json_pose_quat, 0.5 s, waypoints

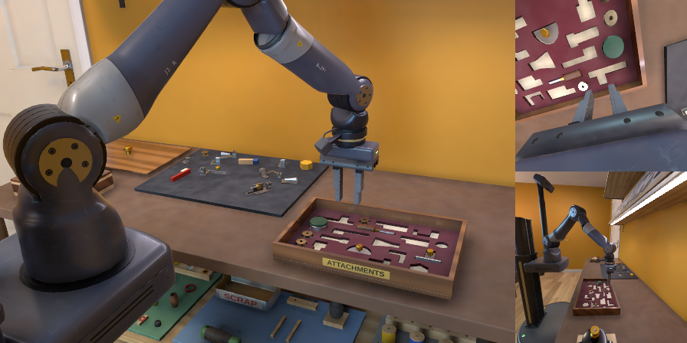R 543 -267 63, 1 0 -100, 3 100 0, 30. Base. Camera -373 -537 515, 82 43 -38, 44 -89 -6
{"arm": {"position": [0.543, -0.267, 0.063], "rotation": [0.002, 0.015, 1.000, 0.002], "gripper": 0.030}, "base": [0.000, 0.000, 0.000]}

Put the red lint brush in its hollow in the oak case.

{"arm": {"position": [0.583, -0.066, 0.064], "rotation": [0.001, 0.042, 0.999, 0.003]}}
